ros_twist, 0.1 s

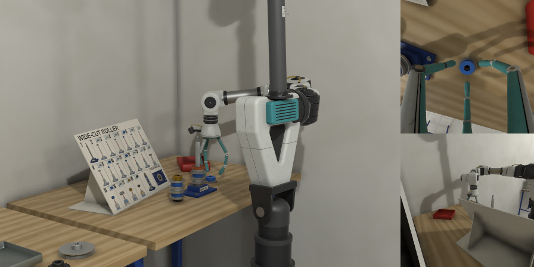R 520 -266 43, 1 0 -100, 5 -100 0, 65, tips 0 -39 200, 34 20 199, -34 20 199. Base. Camera -1041 1406 606, 69 -71 -17, -72 -70 0

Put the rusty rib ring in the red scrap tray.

twist: {linear: {x: -0.010, y: 0.020, z: 0.221}, angular: {x: -0.03, y: 0.02, z: -0.30}}
gripper: {position: 0.066}
thumb: {thumb_x: 0.000, thumb_y: 0.000, thumb_z: 0.000}
index: {index_x: 0.000, index_y: 0.000, index_z: 0.000}
middle: {middle_x: 0.000, middle_y: 0.000, middle_z: 0.000}
cmd_vel: {linear: {x: 0.000, y: 0.000}, angular: {z: 0.00}}
